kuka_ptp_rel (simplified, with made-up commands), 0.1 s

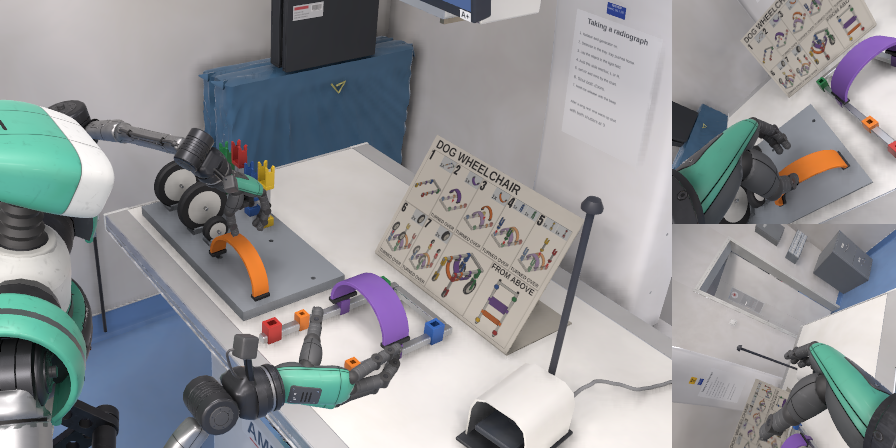R joints 11 47 22 137 -128 48 -64, 510 -249 344, 59 80 11, 80 -56 -21, 96, tips 15 -12 123, 21 106 124, 4 106 125, -13 107 122, -28 104 102. L joints 36 90 -15 137 63 -88 70, 424 331 162, -1 4 -100, -91 -42 -1, 38, tips 15 -21 124, 24 -73 126, 6 -73 125, -10 -40 66, -21 -39 60. Torso joints 216. Base. Camera 276 -1116 1066, 19 83 -52, 98 -19 5

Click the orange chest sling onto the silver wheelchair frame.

L: PTP_REL {A1 -0.22, A2 0.61, A3 -0.27, A4 0.54, A5 -0.49, A6 -0.34, A7 0.95}
L: GRIP(54.1)
